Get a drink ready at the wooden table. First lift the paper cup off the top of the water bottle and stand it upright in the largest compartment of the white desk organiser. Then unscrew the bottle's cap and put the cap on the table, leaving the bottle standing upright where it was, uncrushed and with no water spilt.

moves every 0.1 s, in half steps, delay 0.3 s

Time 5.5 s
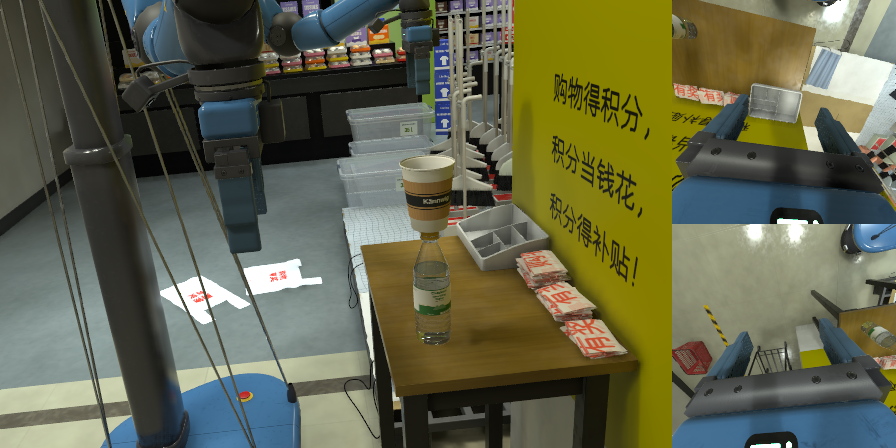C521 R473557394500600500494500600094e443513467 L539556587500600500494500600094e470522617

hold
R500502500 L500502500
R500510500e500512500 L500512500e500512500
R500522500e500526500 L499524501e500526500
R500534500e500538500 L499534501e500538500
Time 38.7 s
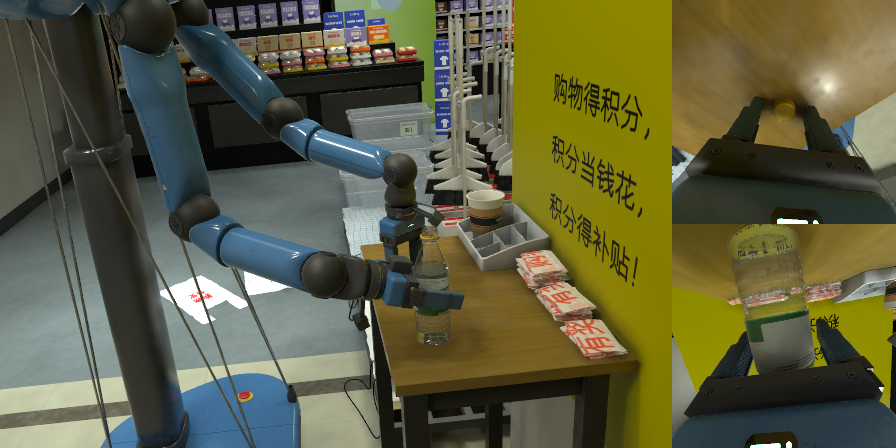C521 R539630496592531524475500597086e422598530 L525652562500600500422500437060e462568606

R440478485 L500434500
R424472481 L499422501
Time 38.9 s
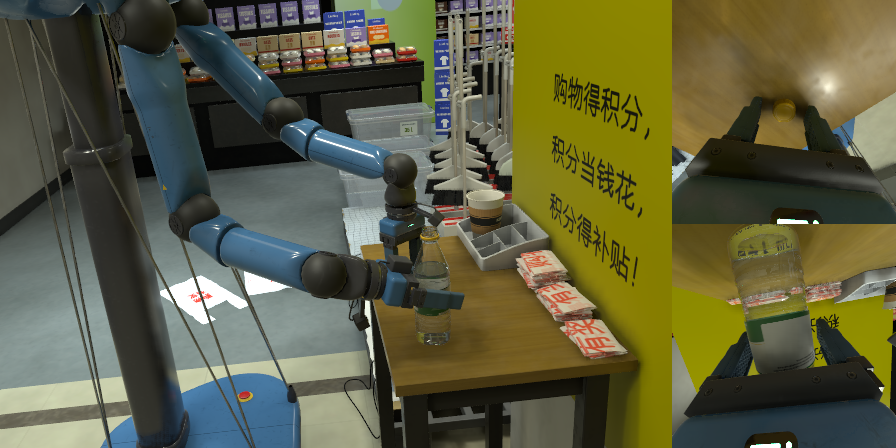C521 R539630496592531524475500597086e422598530 L525651562500600500422500437060e462568606

R419470479 L499426501
R420472480 L499442501
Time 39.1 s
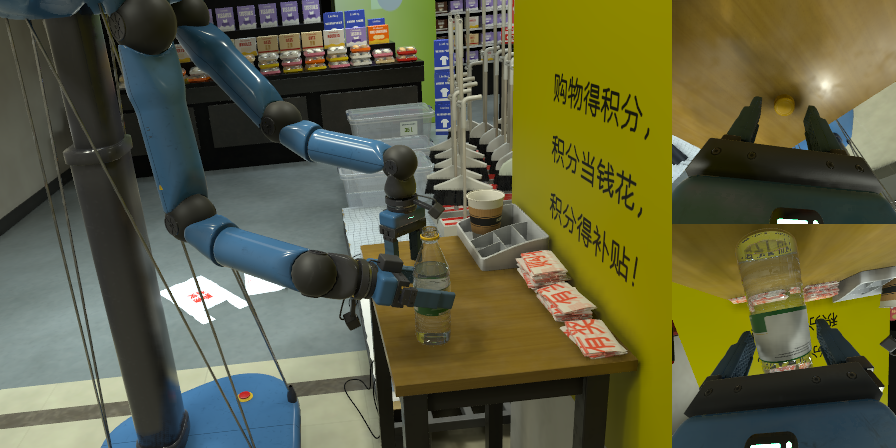C521 R533628494592532524475500597086e420599531 L525646562500600500422500437060e461570607

R432476482 L501460499
R447482486 L501478499
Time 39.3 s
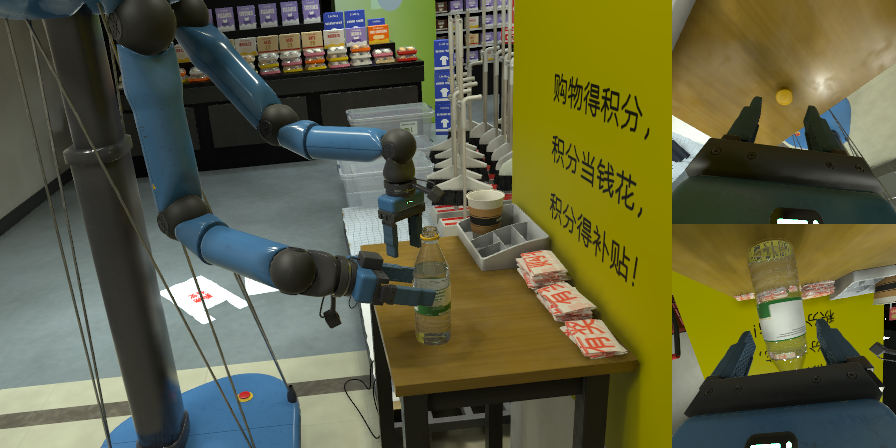C521 R524625492592532524475500597086e416599534 L525636562501600500422500437060e459572608

R467488491
R481494496 L500498500
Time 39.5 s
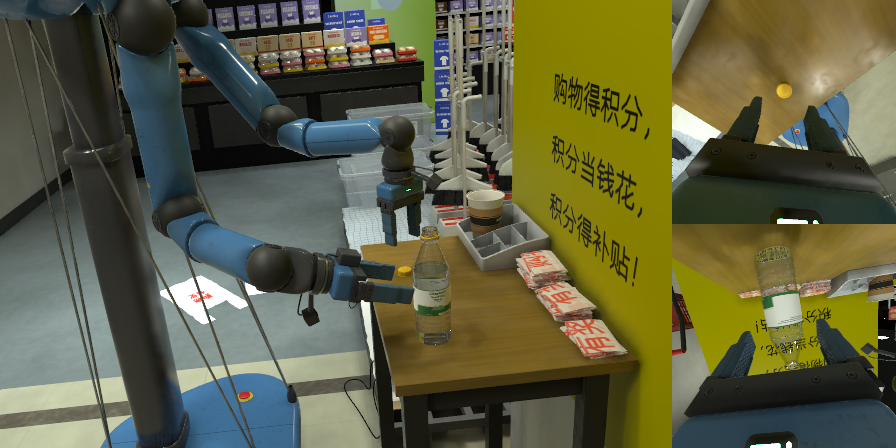C521 R515622490592532523475500597086e412599538 L525631562501600500422500437060e459573608

R491496497
hold
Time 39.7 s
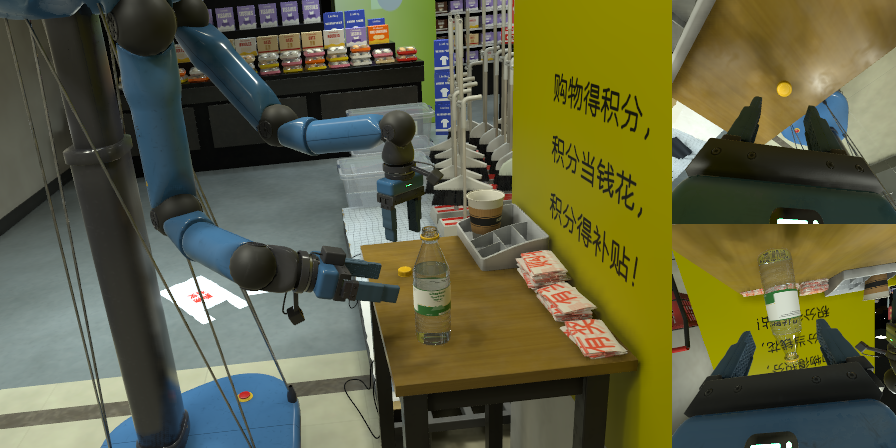C521 R510620488592532524475500597086e411599540 L525629562500600500422500437060e459572608

hold
hold
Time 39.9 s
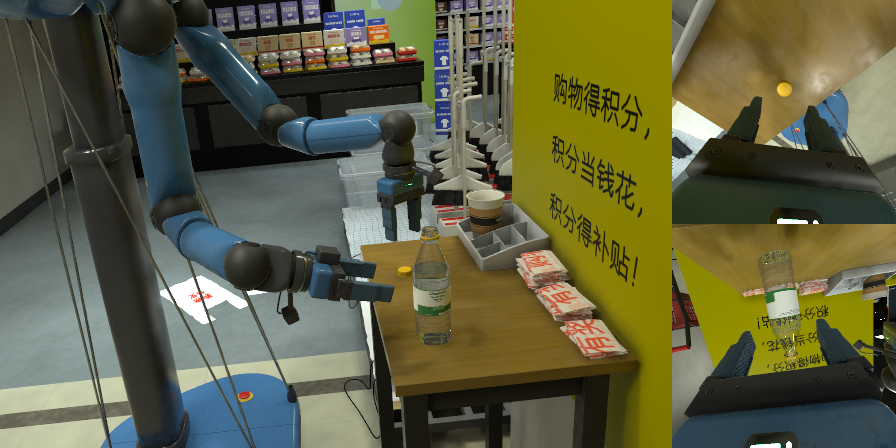C521 R509620488592531524475500597086e411599541 L525629562500600500422500437060e459572608

hold
hold
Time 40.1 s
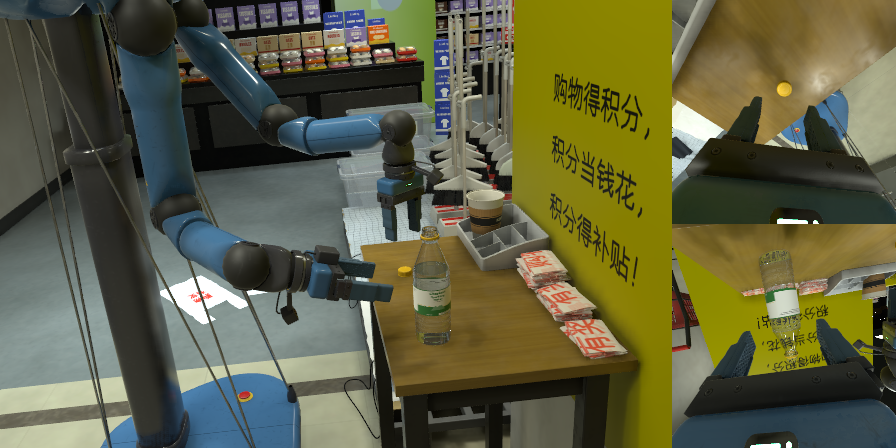C521 R509620488592531524475500597086e411599541 L525629562500600500422500437060e459572608

hold
hold
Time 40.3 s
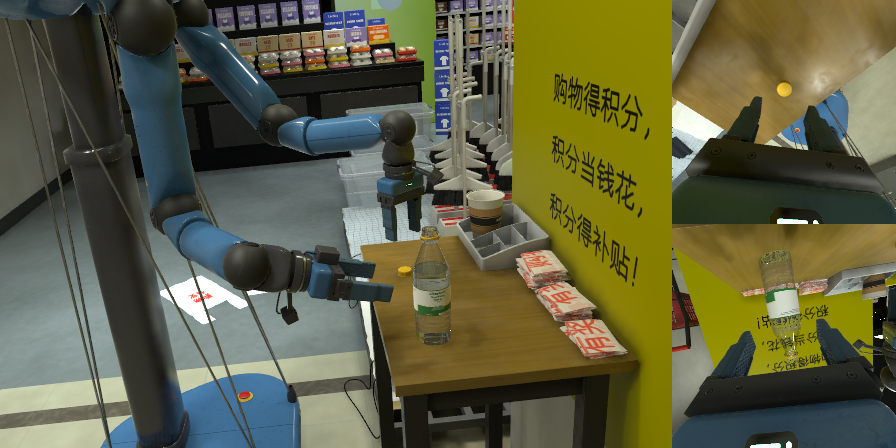C521 R509620488592531524475500597086e411599541 L525629562500600500422500437060e459572608

hold
hold
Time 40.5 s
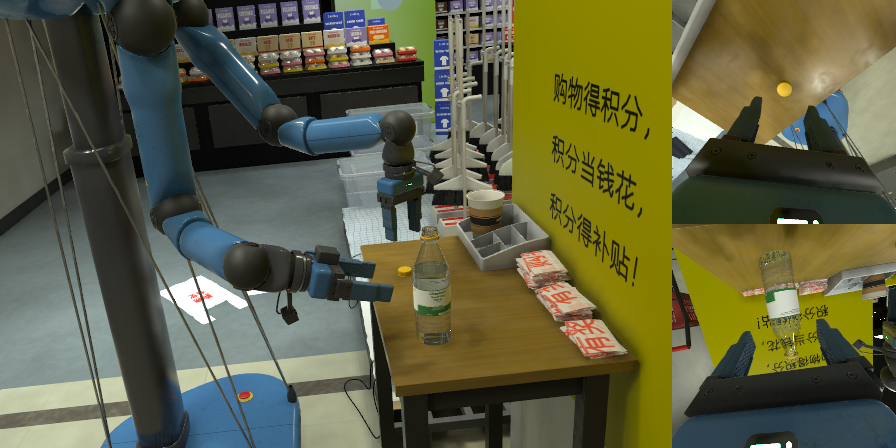C521 R509620488592531524475500597086e411599541 L525629562500600500422500437060e459572608

hold
hold
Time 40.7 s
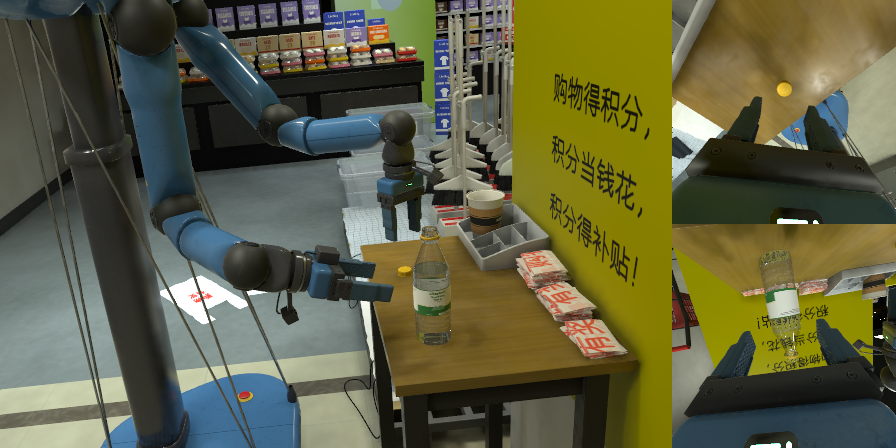C521 R509620488592531524475500597086e411599541 L525629562500600500422500437060e459572608

done
